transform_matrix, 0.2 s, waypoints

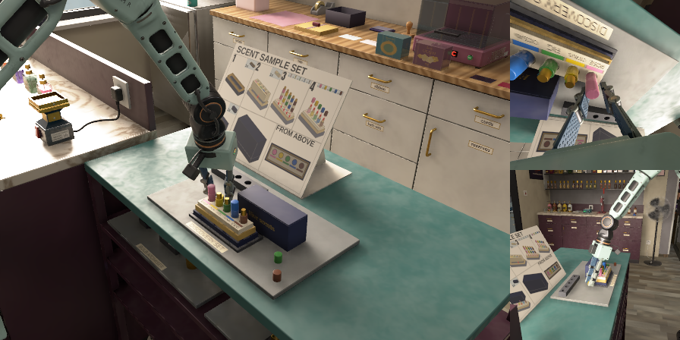R 594 125 38, 25 23 -94, -67 74 0, 28. Camera 90 -673 645, 52 69 -50, 80 -60 1
matrix: -0.700 -0.669 0.250 0.594 -0.629 0.743 0.227 0.125 -0.338 0.002 -0.941 0.038; gripper: 0.028

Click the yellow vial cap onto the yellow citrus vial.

matrix: -0.699 -0.669 0.252 0.594 -0.632 0.743 0.220 0.125 -0.334 -0.006 -0.942 0.038; gripper: 0.007
